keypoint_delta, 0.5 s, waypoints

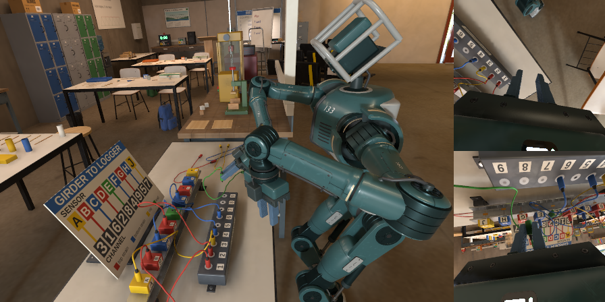R -42 514 888, -78 61 -10, 13 1 -99, 13. L 77 447 557, 8 100 5, 54 0 -84, 29. Base. Camera 672, -3 42 91, 100 6 0

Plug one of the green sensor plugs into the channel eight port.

R497569493501500487498500512 L500500500
